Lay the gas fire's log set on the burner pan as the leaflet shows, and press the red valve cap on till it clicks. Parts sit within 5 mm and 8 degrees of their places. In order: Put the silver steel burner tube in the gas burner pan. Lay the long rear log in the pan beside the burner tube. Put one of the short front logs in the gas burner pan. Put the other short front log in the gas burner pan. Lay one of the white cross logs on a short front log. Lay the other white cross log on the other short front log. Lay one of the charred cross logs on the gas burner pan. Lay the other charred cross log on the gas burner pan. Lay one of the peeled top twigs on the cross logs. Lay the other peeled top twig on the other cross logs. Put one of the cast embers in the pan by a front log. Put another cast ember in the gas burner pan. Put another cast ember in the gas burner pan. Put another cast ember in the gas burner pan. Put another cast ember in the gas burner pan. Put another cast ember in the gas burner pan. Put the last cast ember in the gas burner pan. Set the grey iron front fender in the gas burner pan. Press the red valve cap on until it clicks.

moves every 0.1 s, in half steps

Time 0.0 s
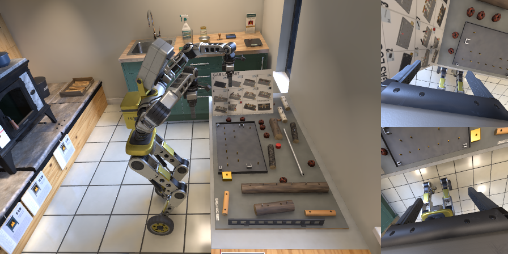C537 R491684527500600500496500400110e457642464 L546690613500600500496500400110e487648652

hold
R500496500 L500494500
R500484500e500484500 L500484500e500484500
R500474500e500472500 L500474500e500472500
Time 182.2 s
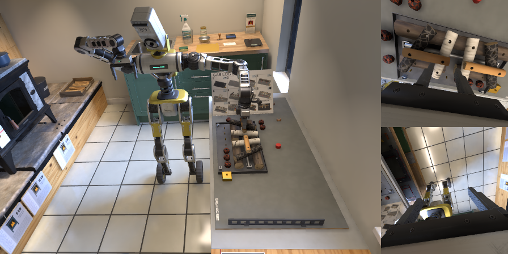C537 R394656581500600500400500504110e332614616 L562727548500600500496500400050e563668620

L596518579
L597518579
L596518577
L590524571
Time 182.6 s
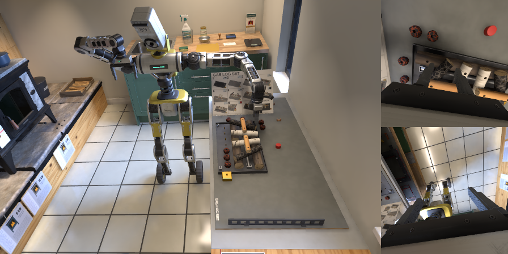C537 R394656581500600500400500504110e332614616 L582731565500600500496500400050e566661633

L578534564
L556548544
L532554526
L513546510
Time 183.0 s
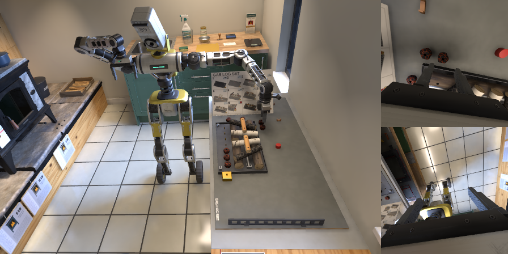C537 R394656581500600500400500504110e332614616 L595740575499600500496500400050e566660636

L505530504
L500514500
hold
hold
hold
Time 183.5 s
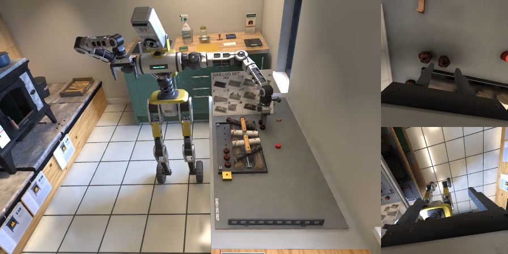C537 R394656581500600500400500504110e332614616 L595744575500600500496500400050e566661635

hold
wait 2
L500516500
L501534498
L501552498
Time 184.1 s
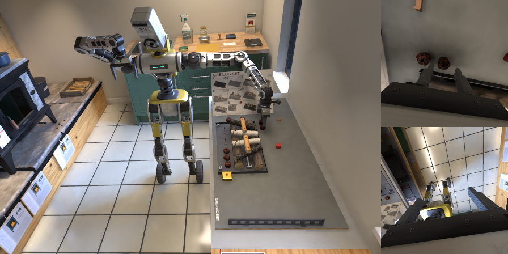C537 R394656581500600500400500504110e332614616 L595749575500600500496500400050e566663634

L500558500
L499548502
L500530500
L500514500
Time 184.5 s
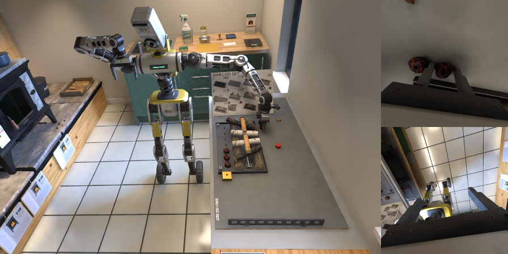C537 R394656581500600500400500504110e332614616 L595757575500600500496500400050e566667630

hold
hold
L500500500500500500460
L500500500500500500460
L500500500500500500461
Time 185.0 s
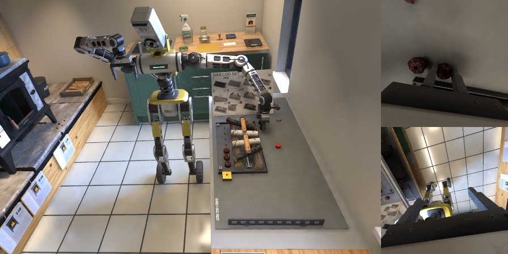C537 R394656581500600500400500504110e332614616 L595758575500600500496500400033e565667630

hold
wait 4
L500484500
L500464500
L500432500
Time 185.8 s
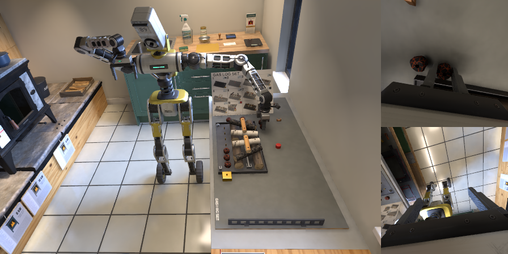C537 R394656581500600500400500504110e332614616 L595754575500600500496500400033e566665631

L498406499
L488388492
L472384484
L447402468
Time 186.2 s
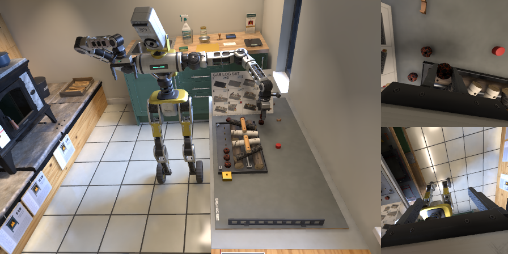C537 R394656581500600500400500504110e332614616 L593732573500600500496500400033e566658638

L422426454
L401458442
L393482436
L389496434
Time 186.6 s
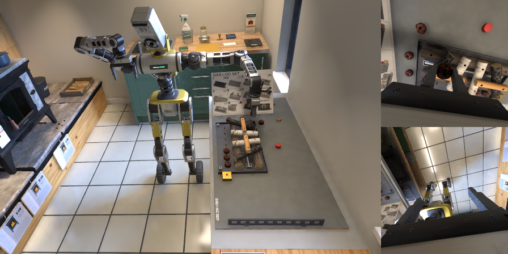C537 R394656581500600500400500504110e332614616 L574721562500600500496500400033e566661633

L389500436e491534440
L389502436e485532433
L391508435e478532425
L395526437e472532423
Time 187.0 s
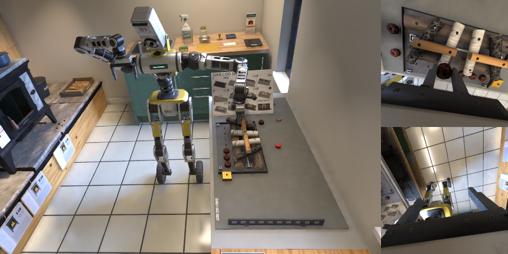C537 R394656581500600500400500504110e332613616 L550722548500600500496500400033e563668619

L405548444e467538429
L428574457e470538446
L451594472e476536467
L476592486497500501500e484534483
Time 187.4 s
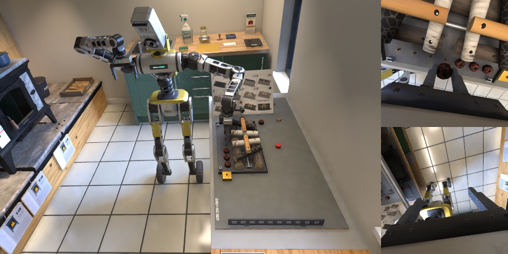C537 R394656581500600500400500504110e332614616 L534736538500600501496501400033e557676607

L491576496
L500552500
L502532501
L500514500
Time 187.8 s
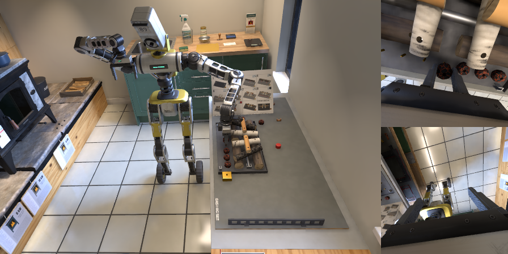C537 R394656581500600500400500504110e332613616 L533748538499600500496500400033e555680606

hold
L500500500
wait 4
L499510502
L499520502501500498500
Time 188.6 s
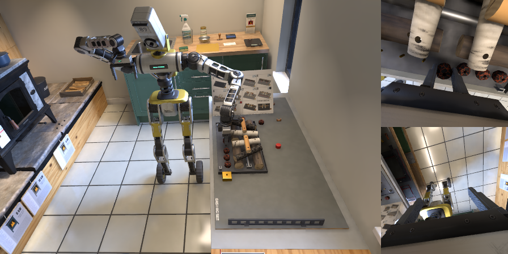C537 R394656581500600500400500504110e332613616 L533750538499600500496500400033e555681606

L499526502
L500526500
L502524501
L502520501
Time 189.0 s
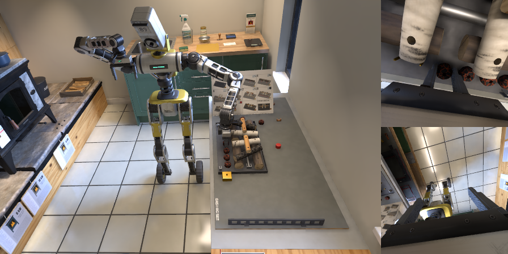C537 R394656581500600500400500504110e332613616 L533755538500600500496500400033e554683605

L500512500
hold
hold
L500500500502500501514
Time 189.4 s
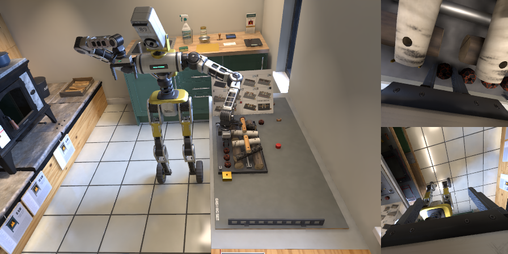C537 R394656581500600500400500504110e332613616 L533757538500600500496500400033e553683605

hold
L500500500500500500500
hold
L500500500
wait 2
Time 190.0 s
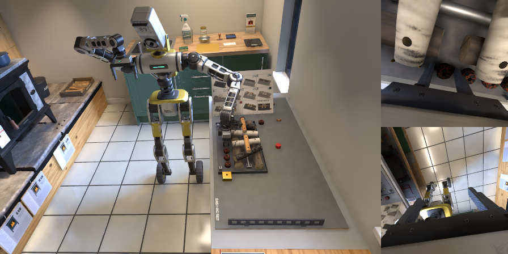C537 R394656581500600500400500504110e332613616 L533757538500600500496500400047e553684605

L500486500
L500466500
L501434507500504500500
L504412520500508500500
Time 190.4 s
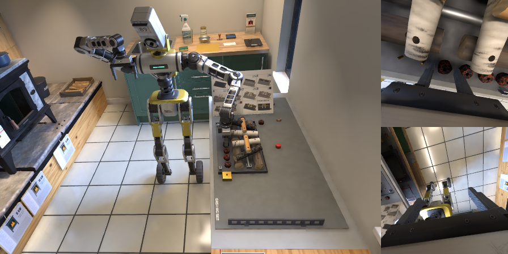C537 R394656581500600500400500504110e332613616 L533749539500600500495500400047e555681606

L509406546500520500500
L514416573500534500503
L518444602502548501500
L522472617502556501500
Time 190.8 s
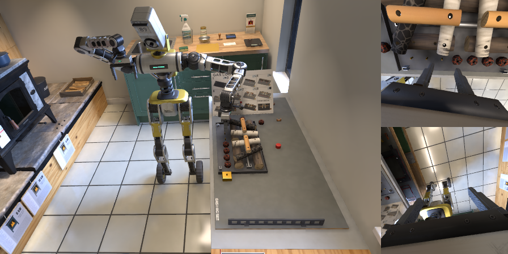C537 R394656581500600500400500504110e332613615 L536732553501600500472500404050e563670620

L523492624502558501500
L522500626502558501500
L522502626502558501500e501420609
L521502623502558501500e489424608
